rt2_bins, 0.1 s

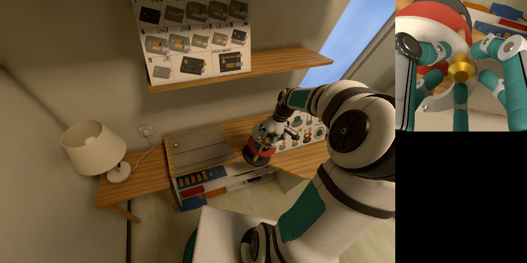R 530 -53 241, 0 0 -100, 19 98 0, 44, tips 0 -30 146, 29 -9 147, 17 24 146, -18 24 147, -28 -9 146. Camera 18 202 817, 64 13 -75, 20 -98 0

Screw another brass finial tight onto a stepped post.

0 128 128 128 128 128 168 184 128 128 128 128 128 128 128 128 128 128 128 128 128 128 128
